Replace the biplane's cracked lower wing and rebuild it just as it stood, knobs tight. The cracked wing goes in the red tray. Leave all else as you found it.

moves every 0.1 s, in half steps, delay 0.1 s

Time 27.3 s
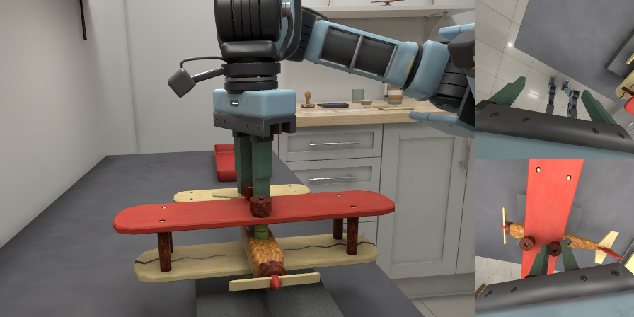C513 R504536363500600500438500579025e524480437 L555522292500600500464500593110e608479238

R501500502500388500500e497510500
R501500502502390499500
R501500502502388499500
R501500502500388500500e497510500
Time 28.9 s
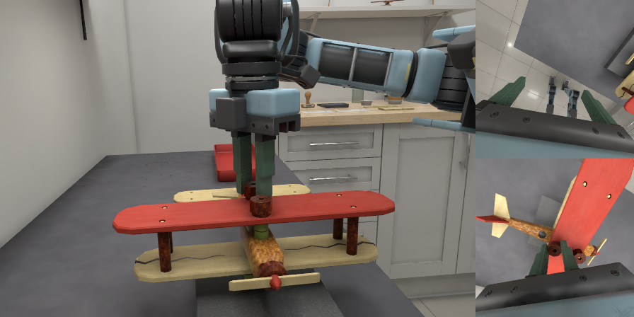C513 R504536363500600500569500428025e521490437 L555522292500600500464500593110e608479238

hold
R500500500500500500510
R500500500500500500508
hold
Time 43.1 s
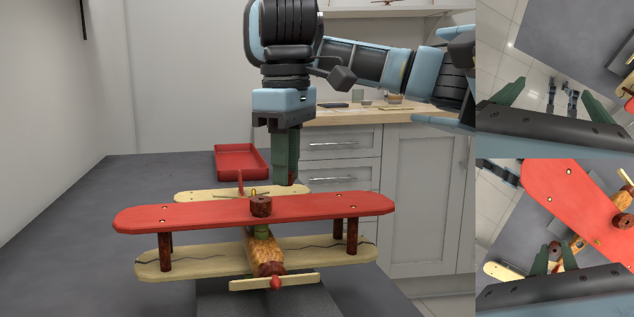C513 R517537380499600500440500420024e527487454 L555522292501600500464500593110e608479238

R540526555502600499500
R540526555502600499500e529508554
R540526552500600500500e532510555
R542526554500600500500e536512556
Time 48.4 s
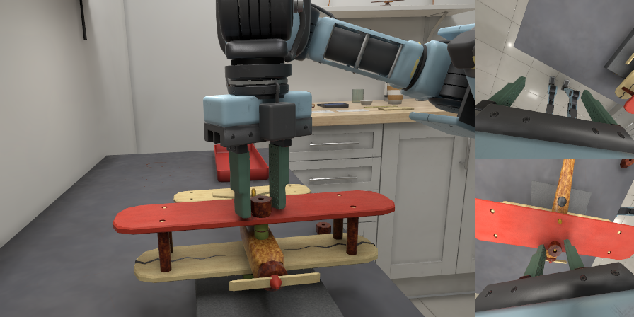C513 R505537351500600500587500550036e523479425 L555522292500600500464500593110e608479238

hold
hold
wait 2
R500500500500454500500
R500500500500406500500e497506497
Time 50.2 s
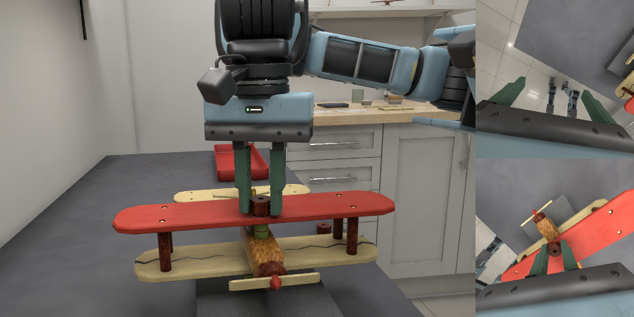C513 R505536351500600500402500518025e521487426 L555522292500600500464500593110e608479238

R500500503501390502500
R500500503501390502500
R500500503500390500500e499506498
R498500501500388500500
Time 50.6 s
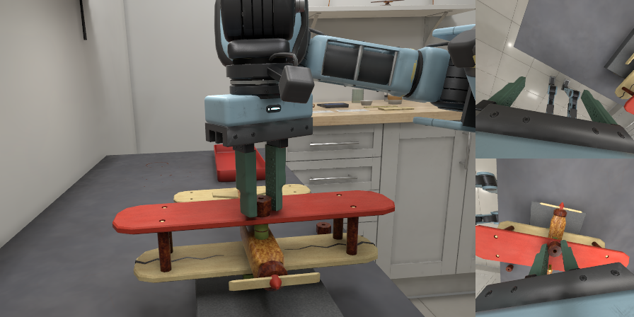C513 R506536351500600500421500439025e520490425 L555522292500600500464500593110e608479238

R497500503500388500500
R497500503500390500500
R498500501501392502500e500502500
R498500501501392502500
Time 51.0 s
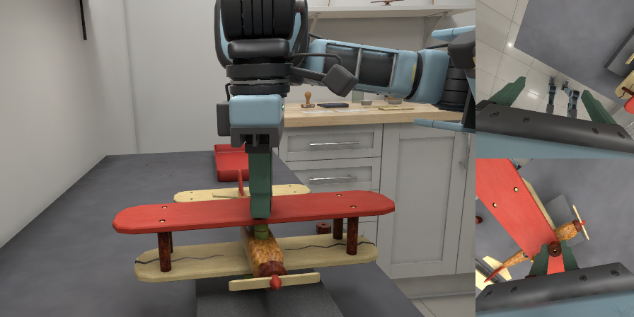C513 R506536351500600500494500400025e520492425 L555522292500600500464500593110e608479238

R498500501500390500500
R497500500500396500500
R497500500500436500500
hold
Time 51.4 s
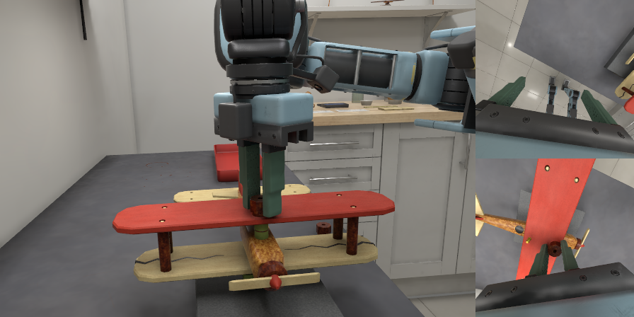C513 R506536351500600500568500427025e520493425 L555522292500600500464500593110e608479238

hold
hold
R499500498500500500510
R499500498500500500509
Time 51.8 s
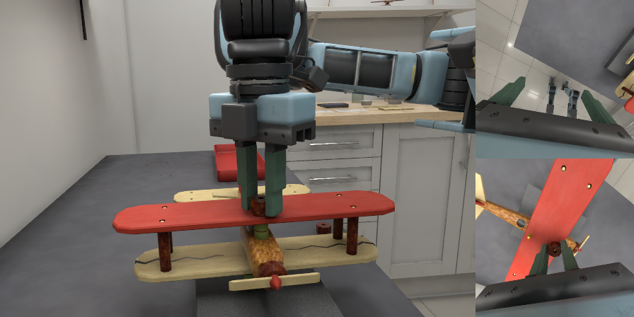C513 R506536351500600500575500434025e520494425 L555522292500600500464500593110e608479238

hold
R500500500
R501500502500526500500e500492503
R500500500500572500500
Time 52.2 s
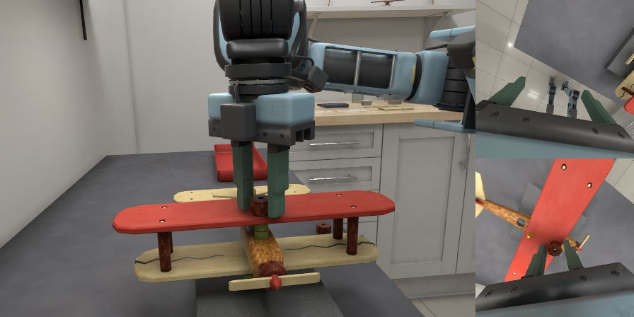C513 R505536351500600500573500432034e520494425 L555522292500600500464500593110e608479238

R500500500500602500500
R500500500500610500500
R500500500500610500500e503488503
R500500500500612500500
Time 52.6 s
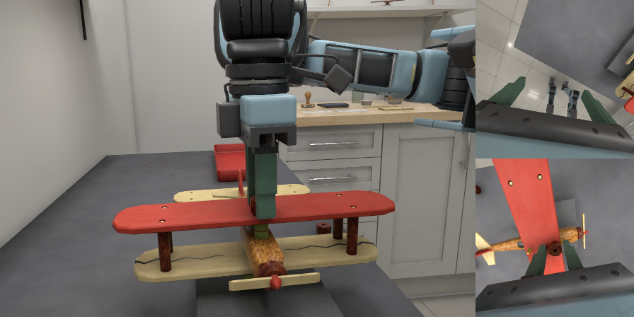C513 R505536351500600500507500400034e520492425 L555522292500600500464500593110e608479238

R500498500500610500500
R500500500500610500500
R500502500500610500500
R500500500500610500500e503488503
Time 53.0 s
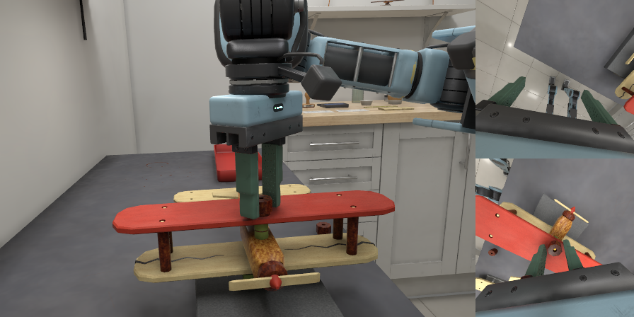C513 R505536351500600500430500428034e520490425 L555522292500600500464500593110e608479238

R500498500500612500500
R500498500500612500500
R500500500500612500500
R500502500500612500500
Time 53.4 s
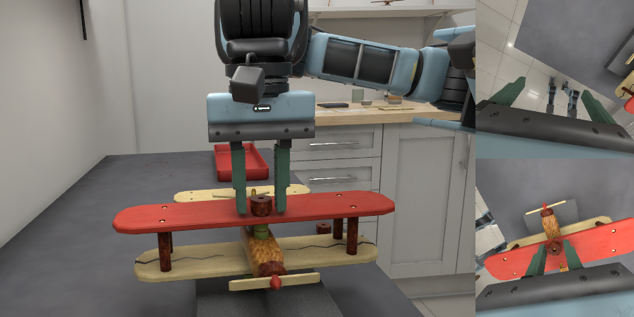C513 R505536351500600500400500505034e521488426 L555522292500600500464500593110e608479238

R500500500500610500500e503486500
R500500500500610500500
R500500500500612500500
R500502500500610500500
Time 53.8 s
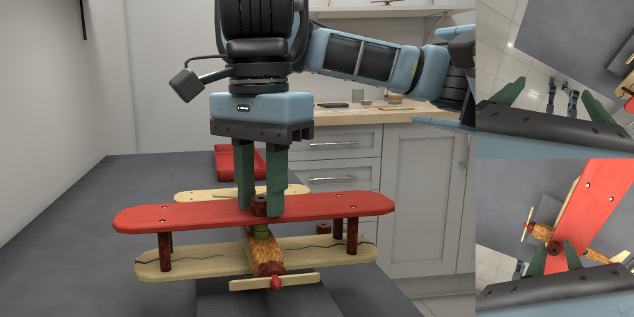C513 R505536351500600500437500578034e521485426 L555522292500600500464500593110e608479238

R500498500500610500500e504482499
R500498500500610500500
R500500500500612500500
R500500500500612500500
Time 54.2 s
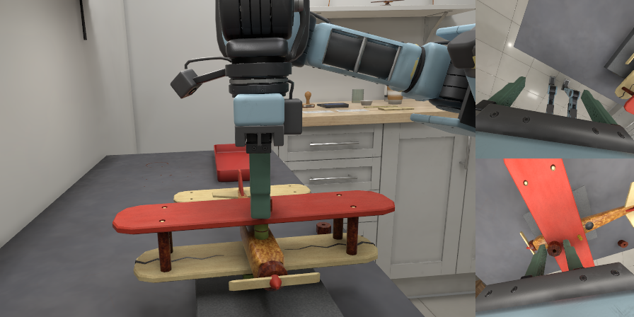C513 R505536351500600500517500599034e522483426 L555522292500600500464500593110e608479238

R500500500500610500500
R500500500500610500500e506480498
R500500500500610500500
R500500500500612500500
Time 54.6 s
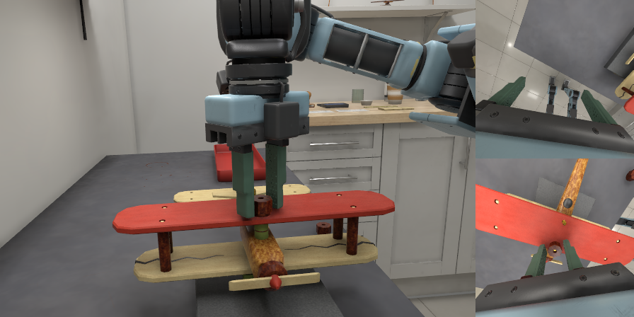C513 R505536351500600500585500553034e523480426 L555522292500600500464500593110e608479238

R500500500500586500500
R500498500500540500500
R500500500500510500500
hold
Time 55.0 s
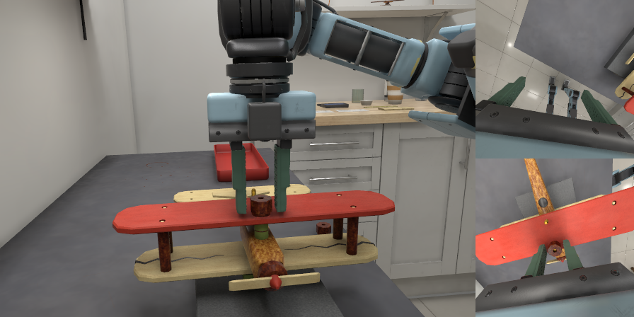C513 R505536351500600500600500506034e523477425 L555522292500600500464500593110e608479238

hold
R500500500500500500467
hold
hold
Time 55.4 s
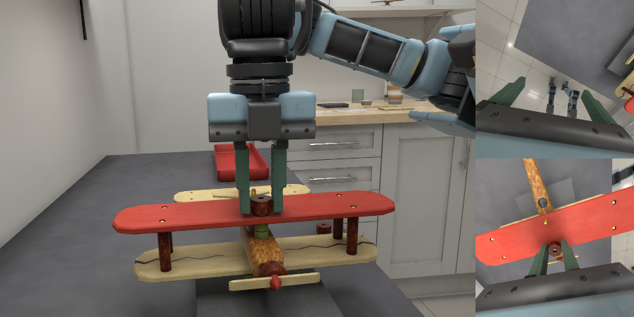C513 R505536351500600500600500506025e523477425 L555522292500600500464500593110e608479238

hold
R500500500500474500500
R500500500500430500500
R500500500500400500500
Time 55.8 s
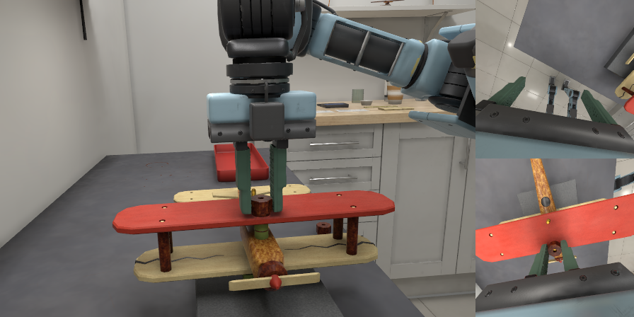C513 R505536351500600500598500521025e523478425 L555522292500600500464500593110e608479238

R500500500500390500500e497510503
R500500500500388500500
R500500500500388500500
R500500500500390500500
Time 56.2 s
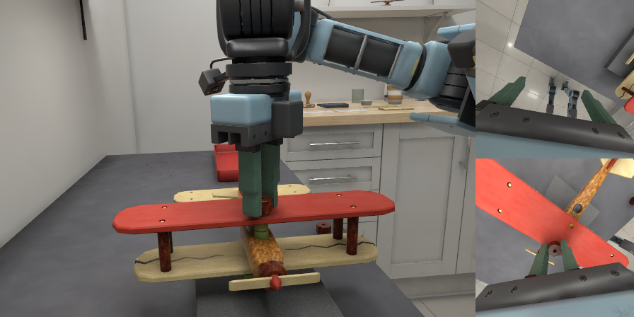C513 R505536351500600500550500587025e522480426 L555522292500600500464500593110e608479238

R500500500500390500500
R500500500500390500500e497508497
R501500502500390500500
R501500502501388502500
